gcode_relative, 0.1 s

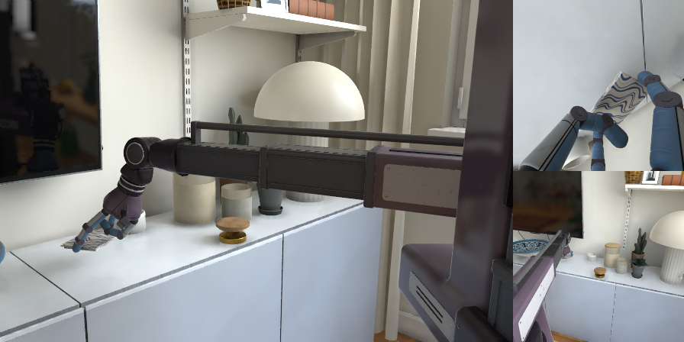R 428 809 55, 11 42 -90, 23 87 44, 94, tips 0 26 97, 63 35 149, -59 33 149. Camera -589 493 441, 98 -3 -20, -3 -100 1

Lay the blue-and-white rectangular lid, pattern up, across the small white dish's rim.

G91 G1 X0.2 Y0.1 Z2.8 A0.0 B0.0 C0.0 S79.2
